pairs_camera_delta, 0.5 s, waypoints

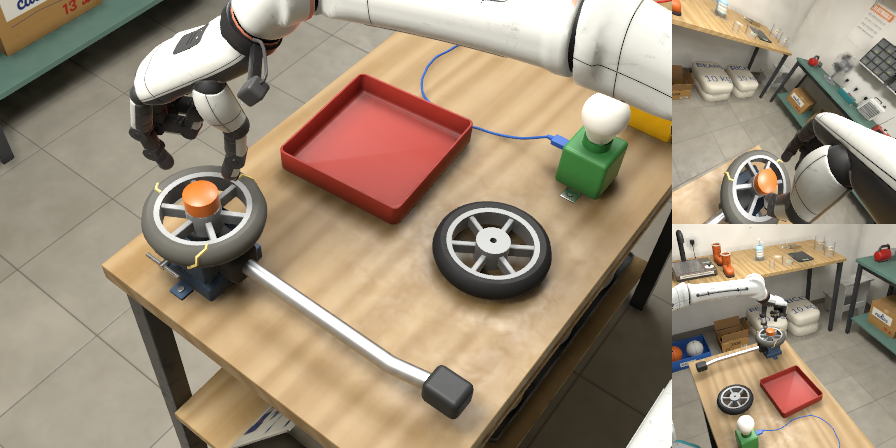R -166 -75 966, 2 65 76, -97 -16 16, 37, tips 21 26 177, 22 107 178, 9 62 105, -14 57 94, -30 56 85. Camera 878, -1 -65 -76

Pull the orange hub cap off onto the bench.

position x=+0 y=+34 z=+36 rotation rx=+0.0 ry=-0.3 rz=-0.4 grip=+1 thumb thumb_x=+0 thumb_y=+0 thumb_z=+0 index index_x=+0 index_y=+0 index_z=+0 middle middle_x=+1 middle_y=+0 middle_z=+0 ring ring_x=+0 ring_y=+0 ring_z=+0 little little_x=+0 little_y=+0 little_z=+0
